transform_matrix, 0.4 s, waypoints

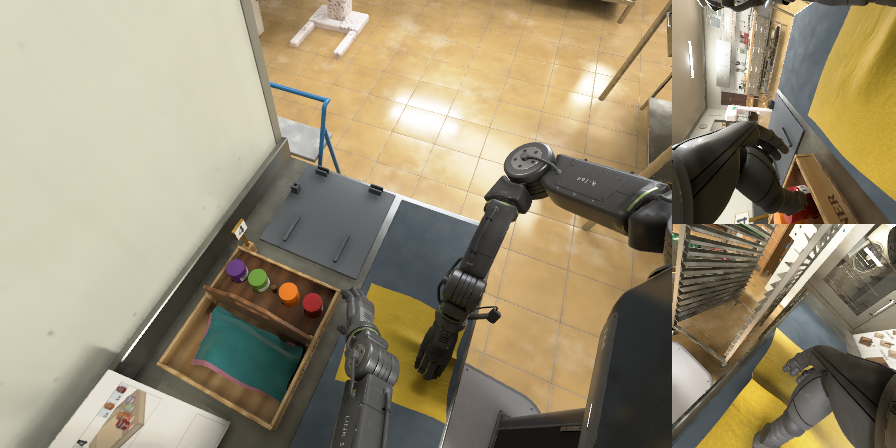R 298 1 16, 0 1 -100, -9 100 1, 78, tips 13 -7 104, 17 82 105, 4 85 105, -11 80 102, -23 81 90. L 510 41 102, 58 3 -82, -10 99 -3, 50, tips 12 -8 104, 18 -70 106, 3 -71 105, -11 -71 102, -23 -73 92. Base. Camera 391 239 857, 29 -44 -85, -86 -51 -3
right matrix: -0.996 -0.091 0.003 0.298 -0.091 0.996 0.011 0.001 -0.004 0.011 -1.000 0.016; gripper: 0.078; thumb: 0.013 -0.007 0.104; index: 0.017 0.082 0.105; middle: 0.004 0.085 0.105; ring: -0.011 0.080 0.102; little: -0.023 0.081 0.090
left matrix: -0.811 -0.098 0.577 0.510 -0.098 0.995 0.032 0.041 -0.577 -0.030 -0.816 0.102; gripper: 0.050; thumb: 0.012 -0.008 0.104; index: 0.018 -0.070 0.106; middle: 0.003 -0.071 0.105; ring: -0.011 -0.071 0.102; little: -0.023 -0.073 0.092
base: 0.000 0.000 0.000

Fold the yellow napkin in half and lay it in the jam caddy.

right matrix: -0.996 -0.089 0.002 0.298 -0.089 0.996 0.004 -0.003 -0.002 0.004 -1.000 0.014; gripper: 0.011; thumb: 0.015 0.041 0.097; index: 0.017 0.055 0.104; middle: 0.004 0.066 0.104; ring: -0.011 0.074 0.102; little: -0.023 0.075 0.091
left matrix: -0.811 -0.098 0.576 0.510 -0.098 0.995 0.032 0.040 -0.577 -0.030 -0.816 0.102
